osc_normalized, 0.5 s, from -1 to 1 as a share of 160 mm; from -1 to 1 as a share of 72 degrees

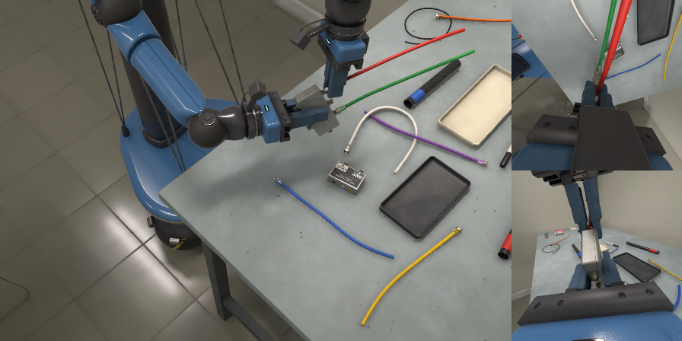R 562 -128 173, 60 80 -6, 80 -59 12, 24. L 573 -104 220, 5 -13 -99, 80 -59 12, 10. Base. Camera 876 -721 932, -35 44 -83, 79 61 -1

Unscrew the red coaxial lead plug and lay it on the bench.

[0.000, 0.000, 0.000, 0.000, 0.000, 0.000, 0.98, 0.001, -0.003, -0.003, -0.007, -0.010, -0.005, 0.54, 0.000, 0.000, 0.000]
